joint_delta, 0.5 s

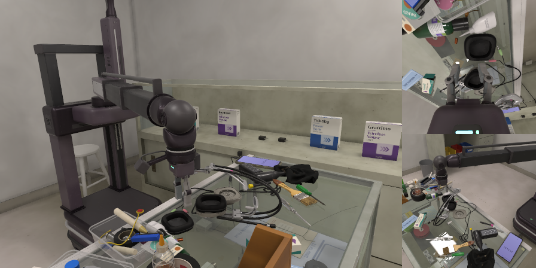R joints 24 311 288 0 -90 -93, 1039 -432 87, -1 0 -100, -93 36 0, 34. Torso joints 532. Camera 1438 -846 396, -61 75 -26, 78 63 -3

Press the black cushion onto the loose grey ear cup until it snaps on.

T482
